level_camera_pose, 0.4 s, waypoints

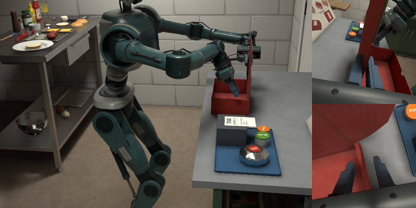R 315 642 1527, 43 89 -11, -22 -2 -98, 36. L 406 583 1726, -20 25 -95, -98 0 21, 8. Base. Camera 757, -2 41 91, 100 4 0
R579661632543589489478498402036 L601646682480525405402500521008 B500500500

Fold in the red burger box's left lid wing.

R577657607534593485458501409058 L602647682481526405402500520006
